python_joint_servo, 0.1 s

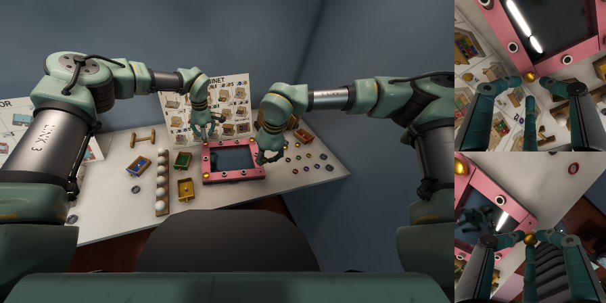R joints 99 34 -104 113 -115 96 31, 444 -140 924, -2 -3 -100, -95 -32 3, 21, tips 0 -19 145, 16 9 145, -15 9 144. L joints 102 15 -120 72 -93 82 -144, 590 100 903, 0 0 -100, -99 -16 0, 36, tips 0 26 146, 22 -13 147, -22 -13 146. Torso joints 348. Base. Head 0 50. Camera 104 -1 1378, 64 0 -77, 0 -100 0
right.servo_j([1.730, 0.588, -1.818, 1.976, -2.011, 1.679, 0.534])
right.gripper.move(0.021)
right.move_thumb(0.000, -0.019, 0.145)
right.move_index(0.016, 0.009, 0.145)
right.move_middle(-0.015, 0.009, 0.144)
left.servo_j([1.779, 0.260, -2.089, 1.258, -1.627, 1.427, -2.514])
left.gripper.move(0.036)
left.move_thumb(0.000, 0.026, 0.146)
left.move_index(0.022, -0.013, 0.147)
left.move_middle(-0.022, -0.013, 0.146)
torso.move(0.348)
base.move(0.000, 0.000, 0.000)
head.move(-0.001, 0.873)

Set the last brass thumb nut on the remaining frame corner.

right.servo_j([1.695, 0.584, -1.833, 1.972, -2.039, 1.649, 0.526])
right.gripper.move(0.006)
right.move_thumb(0.001, -0.015, 0.144)
right.move_index(0.009, 0.006, 0.141)
right.move_middle(-0.010, 0.007, 0.142)
left.move_index(0.023, -0.013, 0.147)
head.move(-0.004, 0.872)
